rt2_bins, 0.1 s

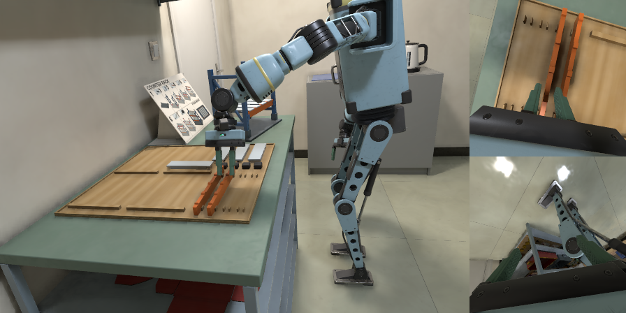R 27 -334 513, 17 52 -83, -77 60 22, 110. L 447 702 900, 0 37 -93, 100 -1 0, 26. Base. Camera 196 1519 1271, 24 -90 -36, -97 -22 -10

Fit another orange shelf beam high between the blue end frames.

0 128 128 128 128 128 128 0 128 130 123 128 128 128 194 128 128 128
